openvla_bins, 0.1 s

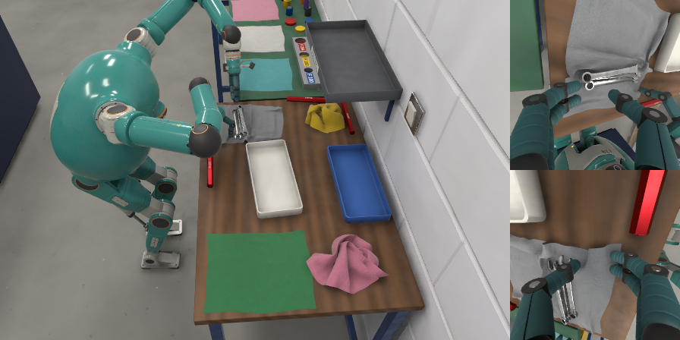R -122 -125 1501, 26 62 74, -95 30 8, 42, tips 0 -30 145, 12 30 147, -12 29 147. L -74 -290 1598, 6 94 35, 12 34 -93, 39, tips 0 28 145, 12 -28 146, -12 -28 146. Base. Camera 1045, -1 -68 -74

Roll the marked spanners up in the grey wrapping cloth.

128 128 128 128 128 128 95 128 128 128 128 128 128 128 128 128 126 128 128 129 117 119 70 128 127 128 128 128 128 128 128 128 128 128 128
